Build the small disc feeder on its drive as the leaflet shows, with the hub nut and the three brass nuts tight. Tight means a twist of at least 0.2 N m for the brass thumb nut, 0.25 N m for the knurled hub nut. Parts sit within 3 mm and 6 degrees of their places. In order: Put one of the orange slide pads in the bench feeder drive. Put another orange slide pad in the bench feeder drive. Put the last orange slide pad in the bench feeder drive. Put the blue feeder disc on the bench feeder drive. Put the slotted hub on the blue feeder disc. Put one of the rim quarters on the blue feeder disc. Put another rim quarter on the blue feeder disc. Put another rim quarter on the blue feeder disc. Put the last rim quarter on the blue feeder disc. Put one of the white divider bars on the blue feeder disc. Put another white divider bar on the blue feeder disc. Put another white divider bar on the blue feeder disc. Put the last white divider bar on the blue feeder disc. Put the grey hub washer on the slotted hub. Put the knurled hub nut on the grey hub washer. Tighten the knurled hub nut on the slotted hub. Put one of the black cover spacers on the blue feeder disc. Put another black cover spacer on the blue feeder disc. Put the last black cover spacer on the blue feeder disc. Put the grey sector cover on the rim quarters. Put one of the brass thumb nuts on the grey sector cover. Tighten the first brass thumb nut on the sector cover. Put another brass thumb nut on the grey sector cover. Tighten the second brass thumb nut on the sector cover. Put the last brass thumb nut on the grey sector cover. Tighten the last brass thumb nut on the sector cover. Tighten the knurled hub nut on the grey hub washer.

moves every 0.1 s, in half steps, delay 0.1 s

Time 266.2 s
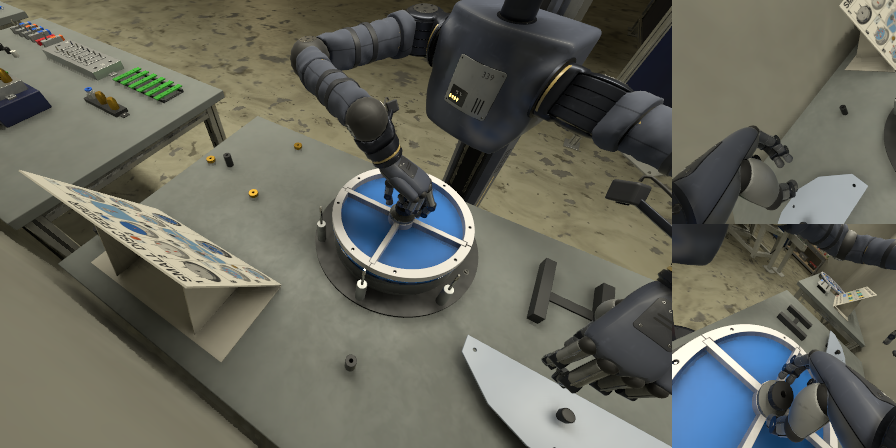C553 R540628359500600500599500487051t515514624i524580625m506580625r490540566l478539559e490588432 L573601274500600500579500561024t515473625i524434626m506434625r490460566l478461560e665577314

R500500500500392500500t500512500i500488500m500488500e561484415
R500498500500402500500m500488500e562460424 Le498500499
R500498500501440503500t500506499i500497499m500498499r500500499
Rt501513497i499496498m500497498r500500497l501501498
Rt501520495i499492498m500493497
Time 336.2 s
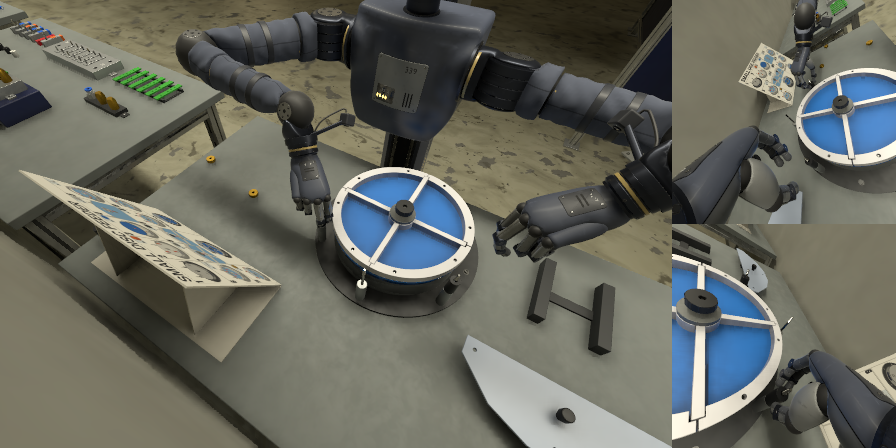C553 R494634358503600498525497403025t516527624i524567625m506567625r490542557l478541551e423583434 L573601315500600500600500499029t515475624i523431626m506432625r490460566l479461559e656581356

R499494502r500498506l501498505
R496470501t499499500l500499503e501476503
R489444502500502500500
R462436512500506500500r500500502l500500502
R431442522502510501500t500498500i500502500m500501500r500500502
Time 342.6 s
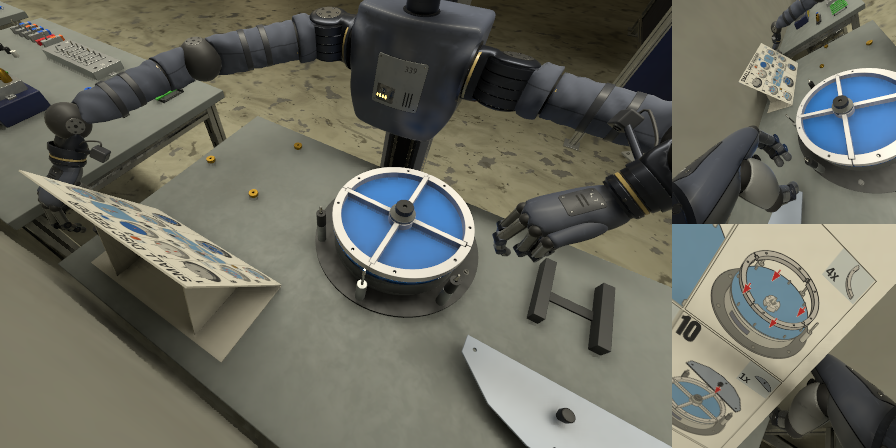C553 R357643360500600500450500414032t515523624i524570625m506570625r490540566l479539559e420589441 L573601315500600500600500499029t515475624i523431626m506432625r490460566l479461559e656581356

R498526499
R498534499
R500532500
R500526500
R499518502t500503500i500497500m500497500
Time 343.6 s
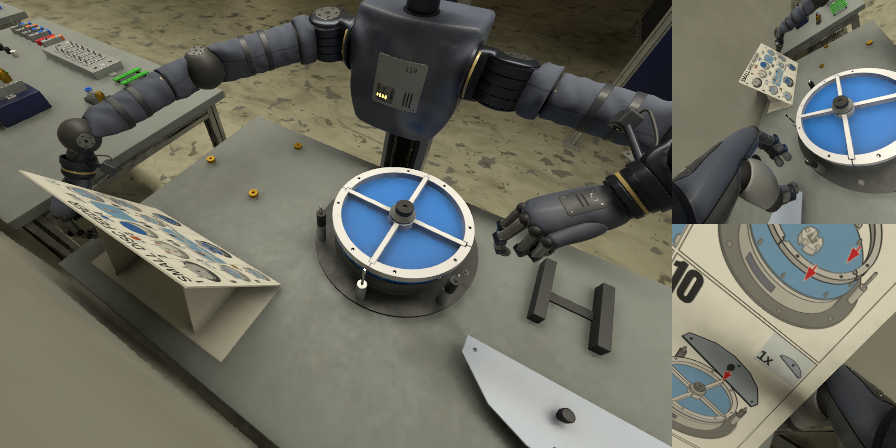C553 R357651360500600500449500414016t515532624i523564625m506563625r490540565l479539559e421594440 L573601315500600500600500499029t515475624i523431626m506432625r490460566l479461559e656581356

Rt502519493i499490497m500491496
Rr500500497l501501498
Rt501517494i498489496m499490496r500500497l501501498
Rl501501498
Rr500500497l500500498
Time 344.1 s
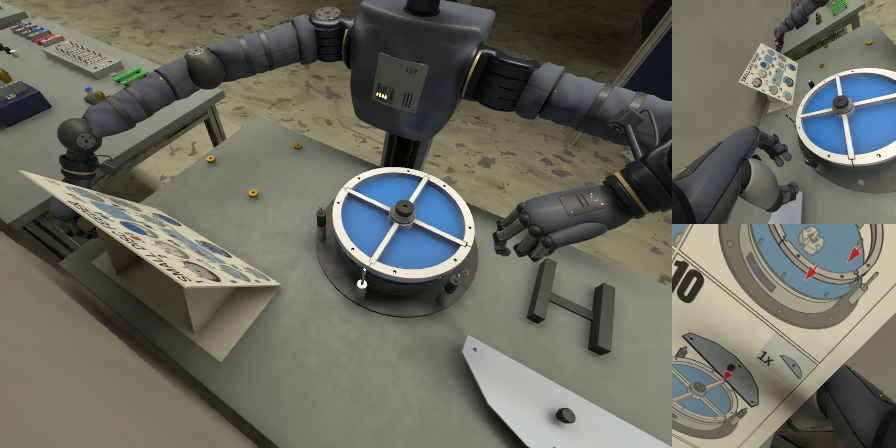C553 R357651360500600500449500414013t515534623i524563625m506561624r490540561l479541555e421594440 L573601315500600500600500499029t515475624i523431626m506432625r490460566l479461559e656581356

Rt502517494i499490497l500500498
Rr500501497l500500498
R500494500
R500470500500498500500i498490497r500501498l500501498
R499438502500494500500e495466507
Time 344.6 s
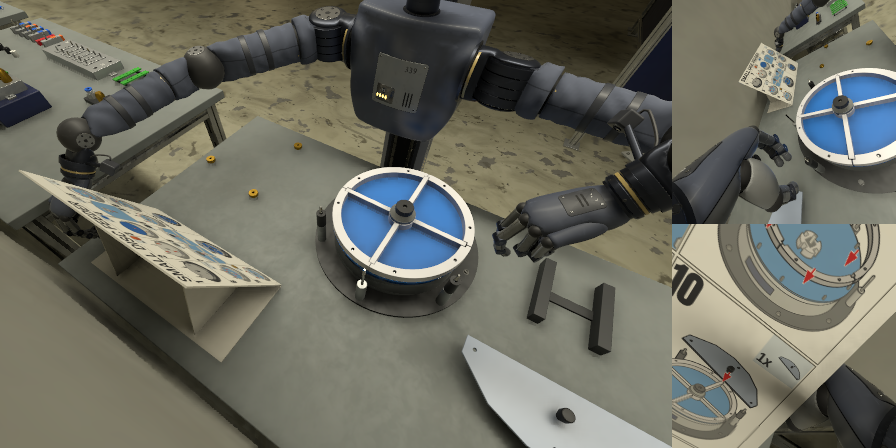C553 R357647359500600500450500413013t515534623i524562625m506561624r490541557l478541552e420593440 L573601315500600500600500499029t515475624i523431626m506432625r490460566l479461559e656581356

R500412506500486500500e495456507
R500396513500478500500r500501499e497456501
R500392523500474500500e497456508
R501396534501474498500e500454513
R501410558501474498500r499502499e492462535
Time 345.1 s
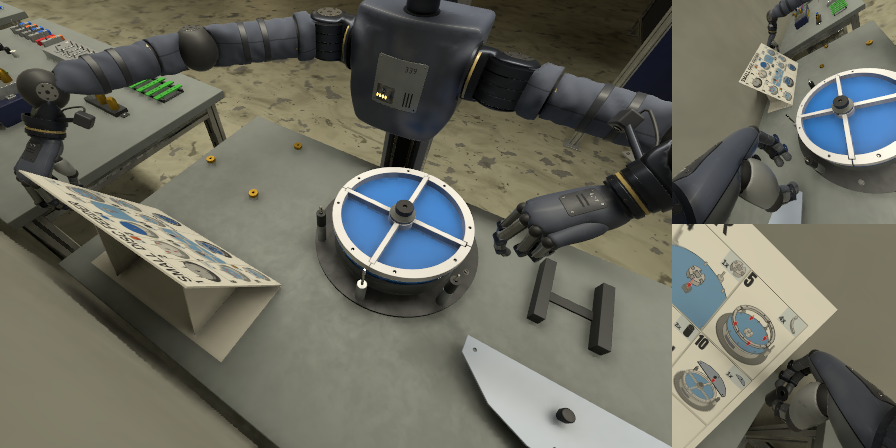C553 R357620365500600500469500405013t515534623i524562625m506561624r490542556l478542551e419581443 L573601315500600500600500499029t515475624i523431626m506432625r490460566l479461559e656581356

R503428577500474500500e485476562
R505458595500474500500e482492587
R514482600501474498500e487502599
R546498582501474498500
R580500551501474498500
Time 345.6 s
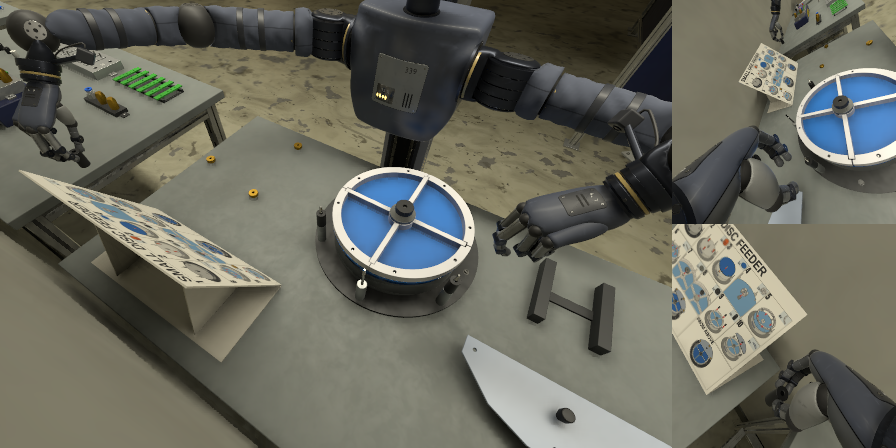C553 R364612388500600500493500400013t515534623i524562625m506561624r490543556l478542551e415579466 L573600316500600500600500499029t515475624i523431626m506432625r490460566l479461559e656581356

R600500511501474498500
R607500478501474498500
R606504456501474498500
R602504451501474498500e500496494
R601502448501474498500
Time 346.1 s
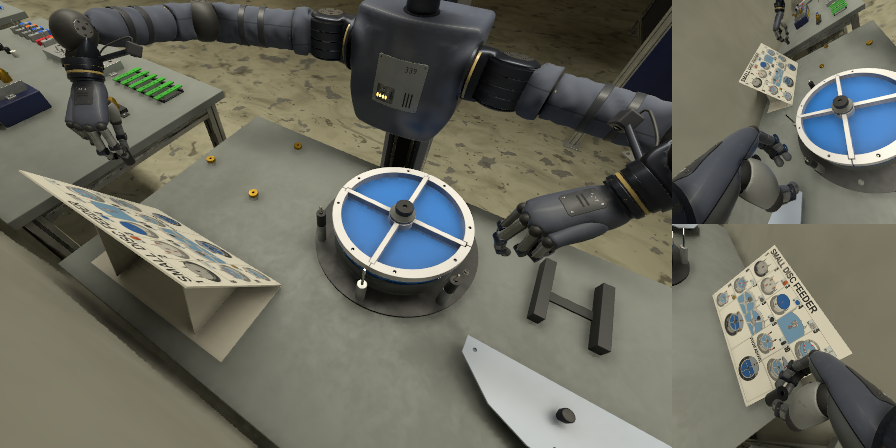C553 R389612382499600500515500401013t515534623i524562625m506561624r490543556l478542551e415580475 L573601315500600500600500499029t515475624i523431626m506432625r490460566l479461559e656581356

R600500450501474498500
R601500448501474498500
R599500448498474499500
R599500448498474499500e500494458
R598500449501474498500e502492452
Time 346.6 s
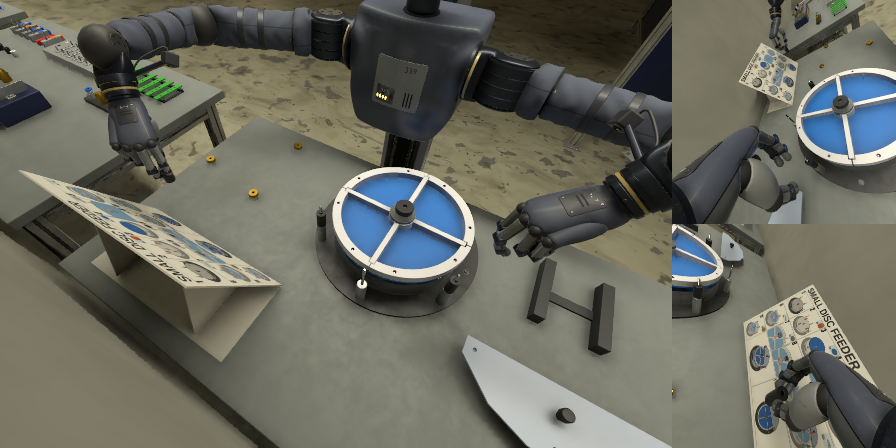C553 R416612369500600500539500408013t515534623i524562625m506561624r490543556l478542551e415580466 L573601315500600500600500499029t515475624i523431626m506432625r490460566l479461559e656581356

R600500450501474498500e504492446
R600500450500476500500
R598498449500476500500
R598500449498474499500
R598500449498474499500
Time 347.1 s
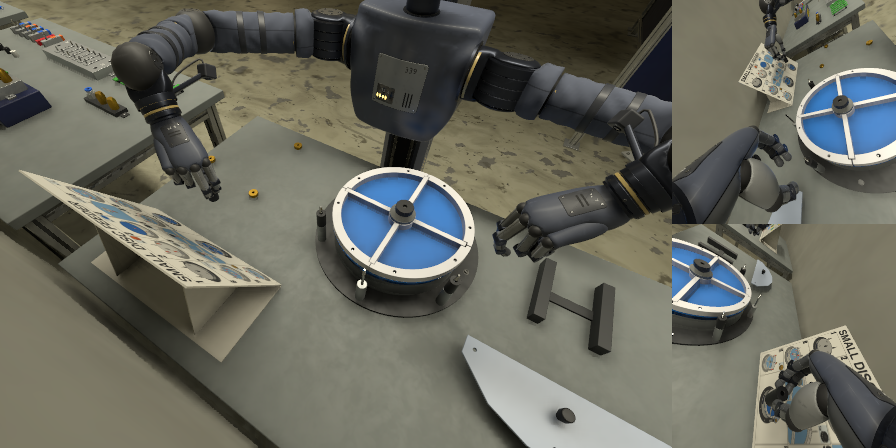C553 R443612355500600500560500420013t515534623i524562625m506561624r490543556l478542551e417579450 L573601315500600500600500499029t515475624i523431626m506432625r490460566l479461559e656581356

R598500449500474500500e522494425
R598500449500474500500e527492423
R598500449500474500500e533490425
R598500449500474500500
R598498449498476499500i498489496m500492497
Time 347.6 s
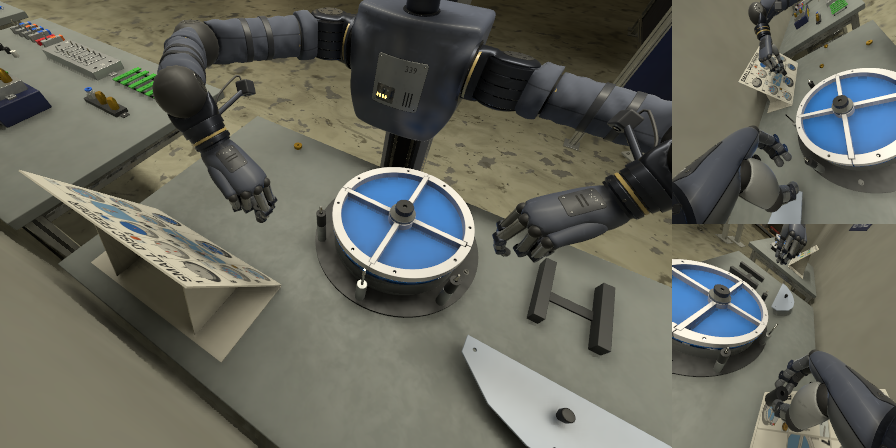C553 R470612342499600501577501437013t515534623i524562625m506561624r490543556l478542551e426577428 L573601315500600500600500499029t515475624i523431626m506432625r490460566l479461559e656581356

R598498449499476497500
R597500451500474500500e560496419
R597500451500474500500e568492420
R598500449498476499500
R598502449498476499500
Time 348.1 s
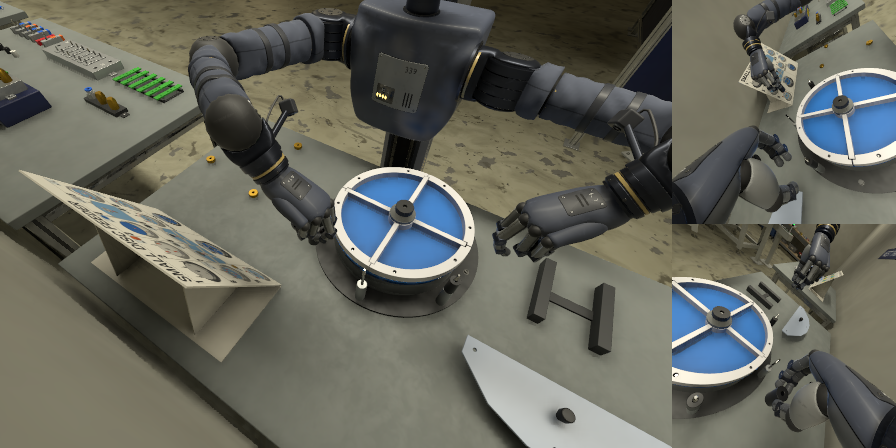C553 R499612327500600501591500459013t515533623i524562625m506561625r490543556l478542551e443577407 L573601315500600500600500499029t515475624i523431626m506432625r490460566l479461559e656581356

R595502453500474500500
R577508461500478500500
R556518473498484499500e559502465
R529520485498492499500e531500483
R508516494e510500495
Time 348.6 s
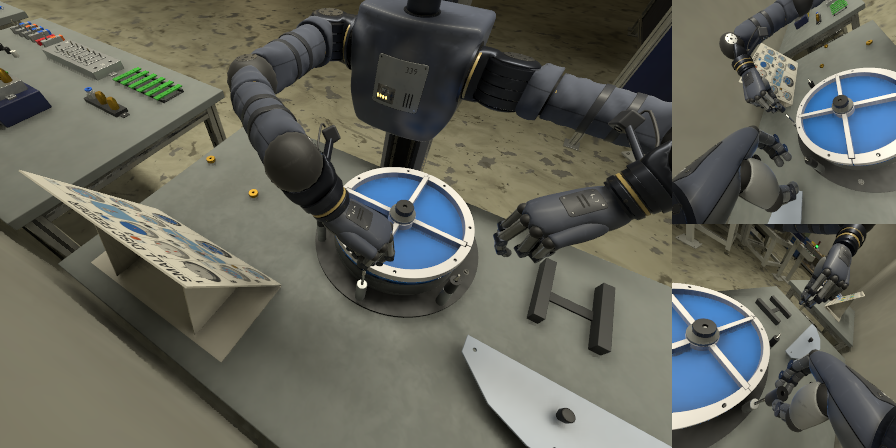C553 R515616319500600501596500473013t515533623i524562625m506561625r490543556l478542551e462578395 L574601315500600500600500499029t515475624i523431626m506432625r490460566l479461559e656581356

R500510500e501496498
R500504500498498499500e497494503
hold
R500500500500500500500
hold
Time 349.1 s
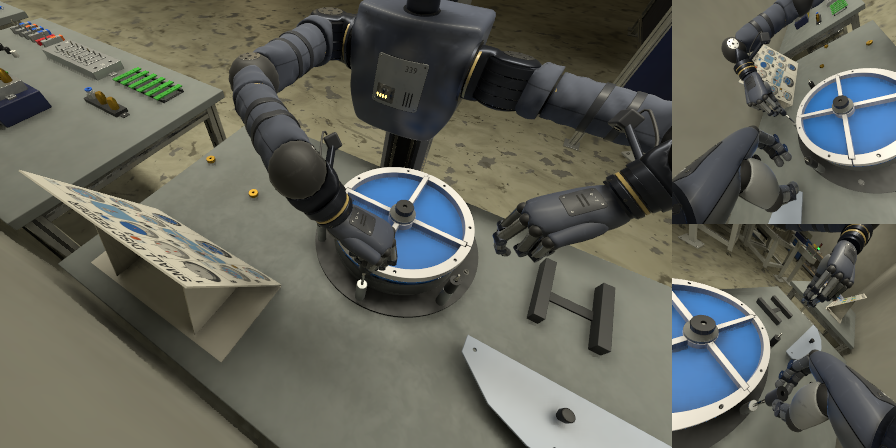C553 R515617319500600500596500474013t515533623i524562625m506561625r490543556l478542551e462577395 L573601315500600500600500499029t515475624i523431626m506432625r490460566l479461559e656581356

hold
hold
R499502502501500498500
R499504504501500496500
R498506506502500494500
R499508504
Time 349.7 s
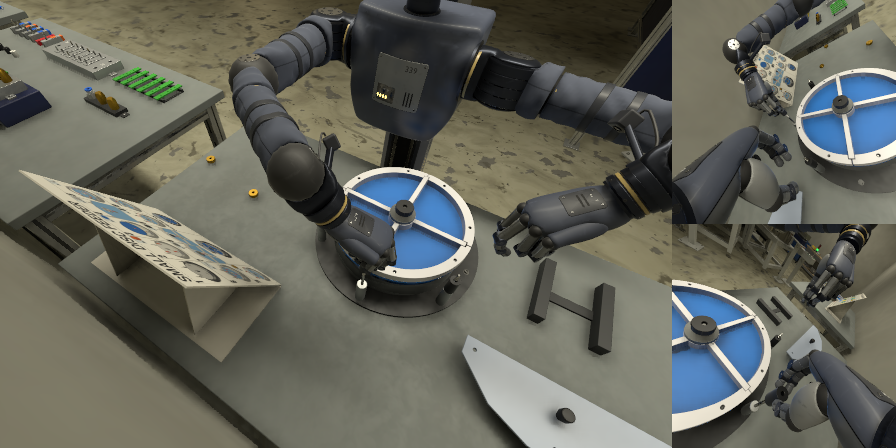C553 R515618320503600501596497474013t515533623i524562625m506561625r490543556l478542551e461579395 L573601315500600500600500499029t515475624i523431626m506432625r490460566l479461559e656581356

R497512501
R500510500
R500508500
R500508500
R500510500
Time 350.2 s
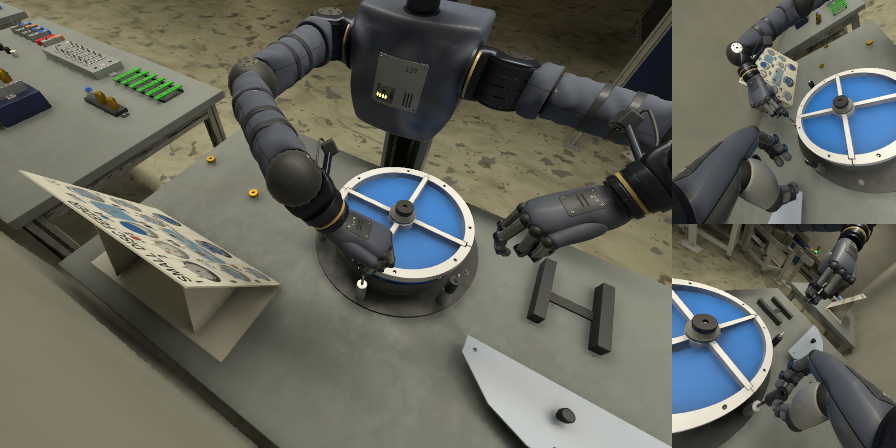C553 R515620319503600501596497474013t515533623i524562625m506561625r490543556l478542551e461580395 L573601315500600500600500499029t515475624i523431626m506432625r490460566l479461559e656581356

R500510500
R499510502
R499510502
R500510500
R500512500
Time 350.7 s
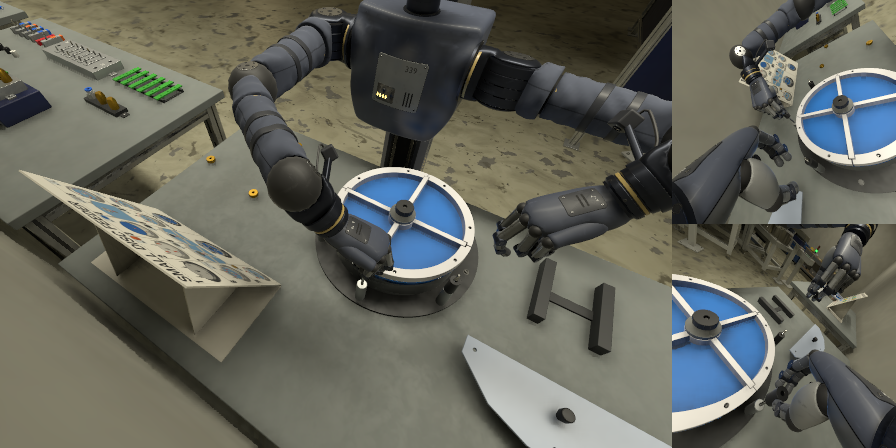C553 R515623319503600501596497473013t515533623i524562625m506561625r490543556l478542551e460582395 L573601315500600500600500499029t515475624i523431626m506432625r490460566l479461559e656581356

R500512500
R499510502
R499510502
R500510500
R500510500
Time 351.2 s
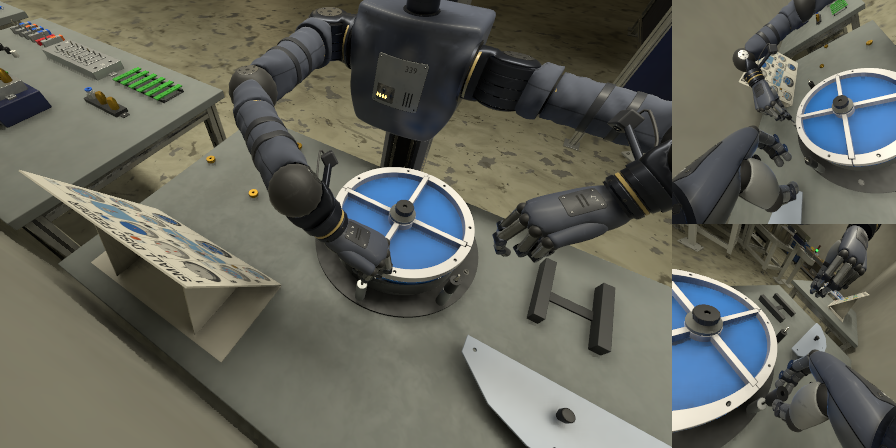C553 R515626319503600501596497474013t515533623i524562625m506561625r490543556l478542551e460584395 L573601315500600500600500499029t515475624i523431626m506432625r490460566l479461559e656581356

R500510500
R499512502
R499512502
R500510500
R500510500
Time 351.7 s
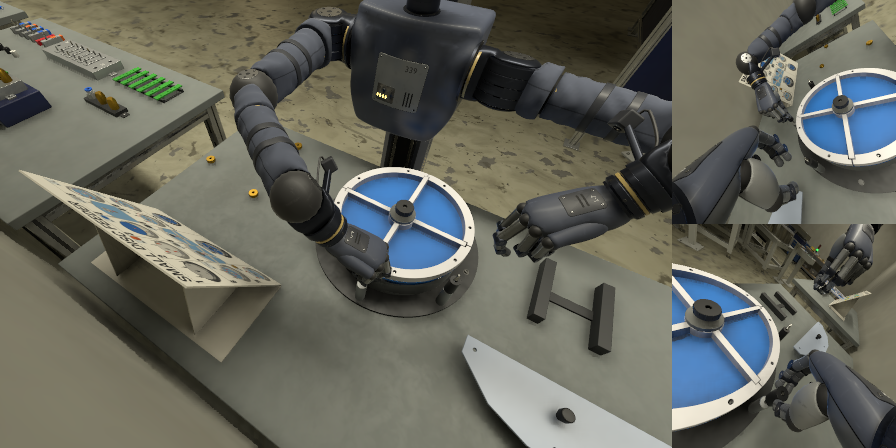C553 R515629319503600501596497474013t514533623i524562625m506561625r490543556l478542551e460586395 L573601315500600500600500499029t515475624i523431626m506432625r490460566l479461559e656581356

R499510502
R499510502
R500512500
R500512500
R499510502e497498501
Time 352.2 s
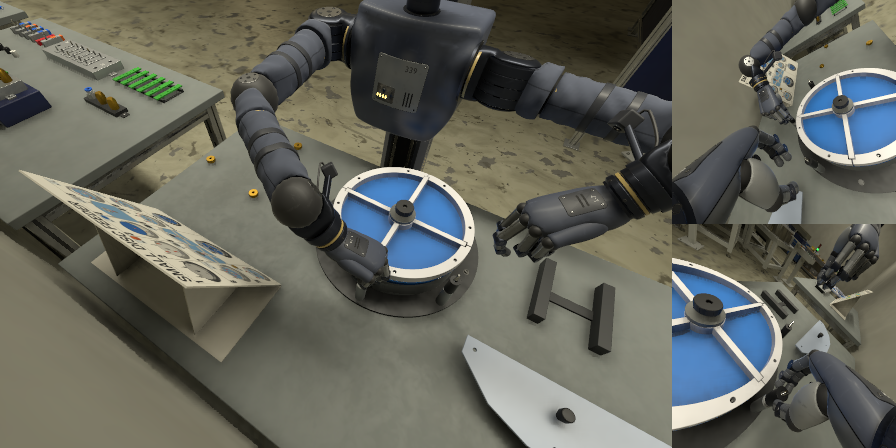C553 R515632319503600501596497473013t514533623i524562625m506561625r490543556l478542551e460587395 L573601315500600500600500499029t515475624i523431626m506432625r490460566l479461559e656581356

R499510502
R500510500
R500508500t504516495i498488496m500491496
hold
hold
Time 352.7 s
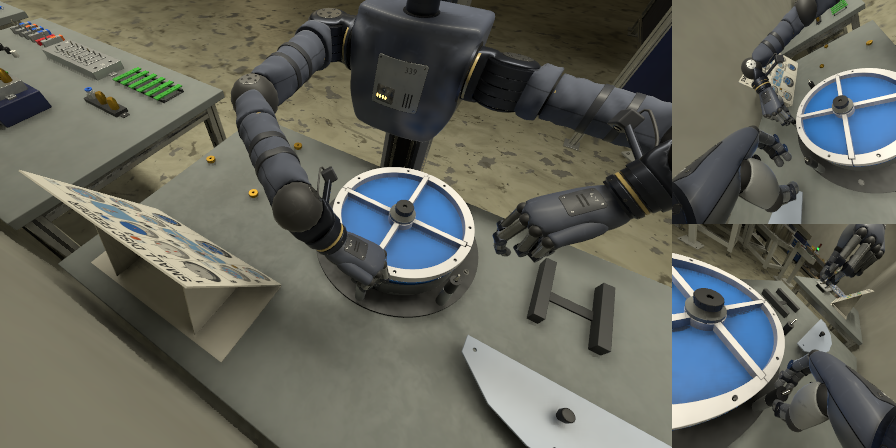C553 R515634319503600501596497474013t515533624i524562625m506561624r490543556l478542551e460588395 L573601315499600500600501499029t515475624i523431626m506432625r490460566l479461559e656581356

Rt503516495i498490497m500492497
Rt501507498i499496499m500497499
Rt500500499i500501500m500501500
Rt500498500i500502500m500502500
Rt500497500i500503500m500503500
Rt500497500i500504500m500504500
Rt500497500
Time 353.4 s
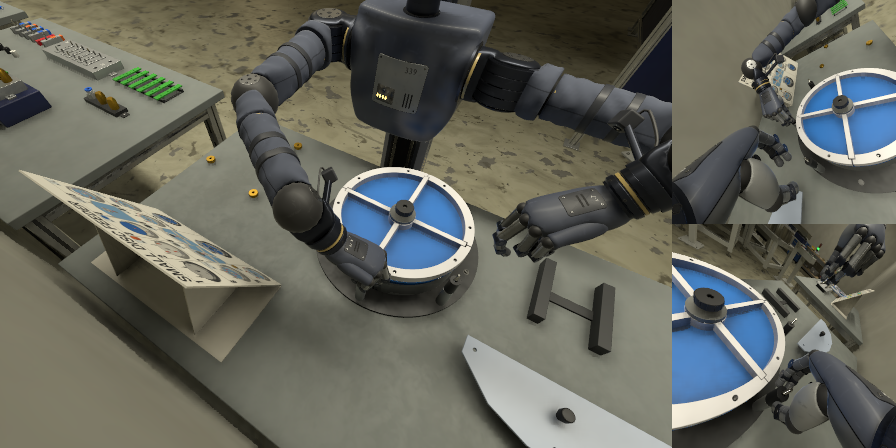C553 R515635319503600501596497474021t514529624i523566625m506565625r490543556l478542551e460588395 L573601315500600500600500499029t515475624i523431626m506432625r490460566l479461559e656581356

Rt500497500m500503500r500498502l500499502
R500494500t500497500i500501500r500499504l500499503 L501498496500498500500
R500470500t501497501m500502501r500498507l501497504 L510490478501492498500
R497444503500502500500l501499505 L520482454501484498500
R479430518499508502500i500501500r500500504 L534486427500478500500
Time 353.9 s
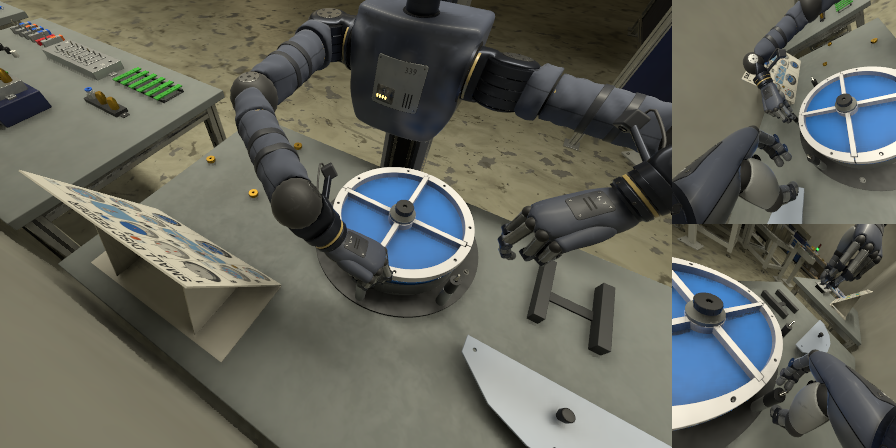C553 R515628320503600501596497473028t515525624i524568625m506569625r490541562l479539556e460585395 L576599310500600500600500505029t515475624i523431626m506432625r490460566l479461559e655581355

R457432534499514502500r500500502l500500503e440458538 L542494411500474500500t500501500i500499500m500498500
R432452548500518500500r500500502e421464555 L542500404500472500500
R420478561500520500500l500500502 L540502404498472499500e481490483
R414496565502522501500r500500501 L540508402498472499500e477490479
R414496563502522501500r500499501 L542516404498470499500
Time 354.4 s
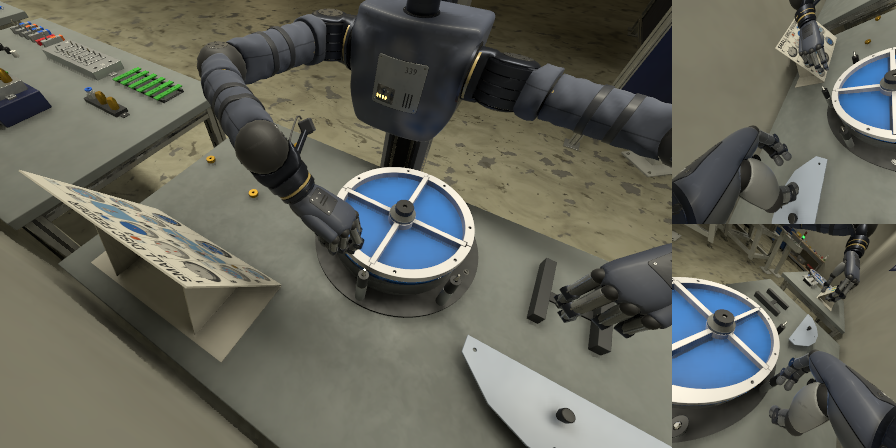C553 R497618333502600500590498457029t515525624i524569625m506569626r490541565l478539559e439577411 L587599285500600501596500530031t515476624i523430626m506430625r490460566l479461559e650579351

R416500564502520501500l501500500 L541540413498470499500
R417500562499520502500 L536560420498472499500
R416500564501522503500 L529578436498472499500
R416500564502522501500e454498590 L522590450498470499500
R416498564502522501500e461492592 L516600465498470499500
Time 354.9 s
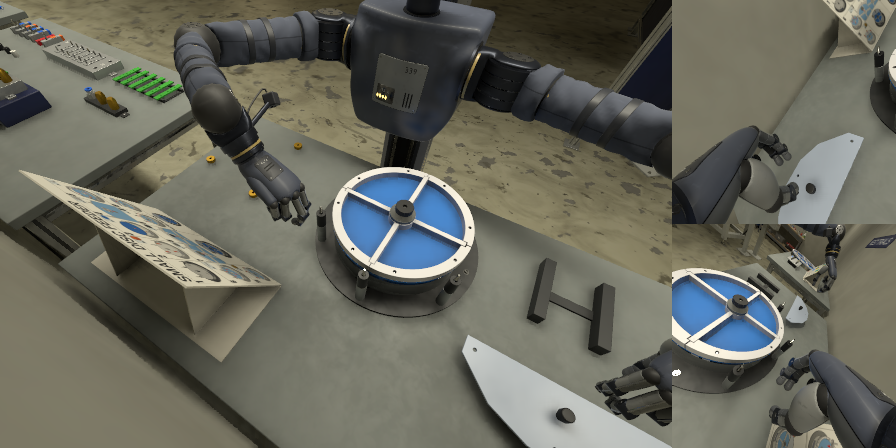C553 R474618350501600500580499440029t515525624i524569625m506569626r490540566l479539559e423577435 L596616266500600501584500554031t515476624i523430626m506430625r490460566l479461559e647582348

R420500561502520501500 L510602478498472499500
R434500551502516501500 L506588489498476499500
R448500539499512502500 L502566494498482499500
R466500526499508502500 L501544498500488500500
R480500514502506501500 L500526500500494500500
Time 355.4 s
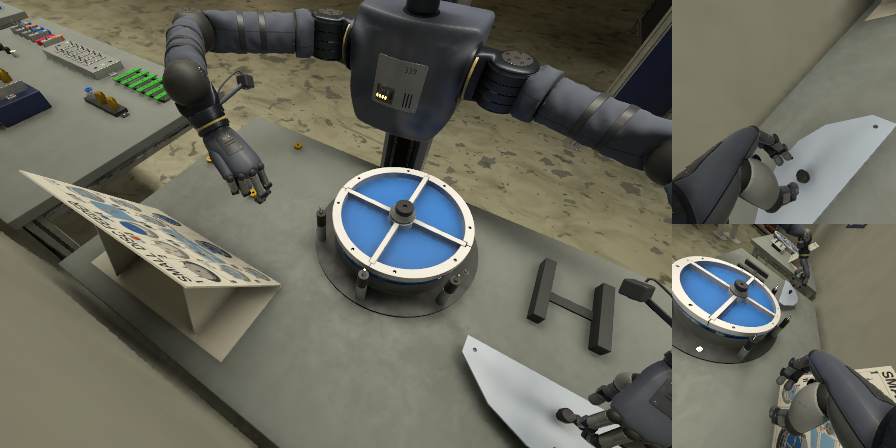C553 R457618362500600500570500429029t515525624i524569625m506569626r490540566l479539559e417578453 L598637262500600501572499570031t515476624i523430626m506430625r490460566l479461559e649586349

R490500505 L500512500
L500504500
hold
hold
L499512502500498500500
L499526502
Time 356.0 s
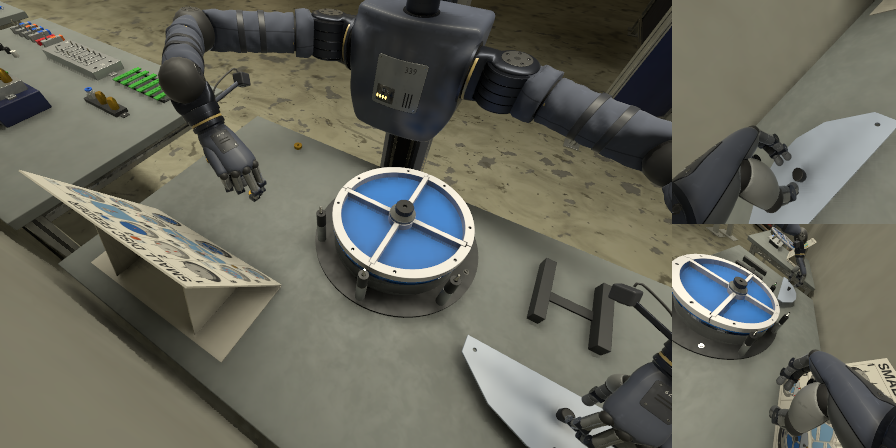C553 R456618363500600500569500428029t515525624i524569625m506569626r490540566l479539559e417578454 L598638262500600500571500571031t515476624i523430626m506430625r490460566l479461559e649587349

L500534500
L500532500497500501500
L499526502
L499518502t500495500i500505500m500504500
L500510500t500488500i500512500m500512500
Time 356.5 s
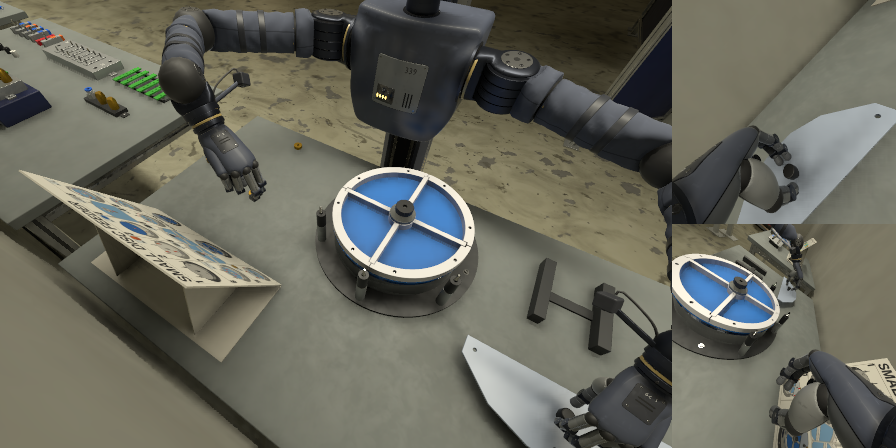C553 R456618362500600500569501428029t515525624i524569625m506569626r490540566l479539559e417578454 L598646263500600499571500571029t515475624i523431626m506431625r490460566l479461559e649589350

Lt500494499i500503499m500502499
Lt500498500i500502500m500502500
Lt500497499i500504499m500502499
Lt501488497i499509498m500508498r500500498l500499499
Lt502480493i498512496m500510496r500500497l501500497
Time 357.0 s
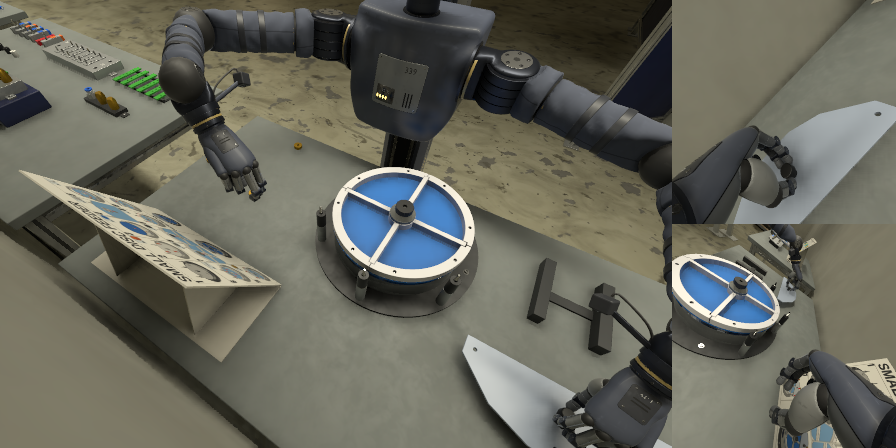C553 R456618362500600500569500428029t515525624i524569625m506569626r490540566l479539559e417578454 L598647262500600499571501571016t515469624i524438626m506437625r490460566l479461559e649589349

Lr500500497l501500497
Lm500508497r500500497l501500497
R499500502 Lr500500497
Lr500500497l500500498
Lr500500497l500500498
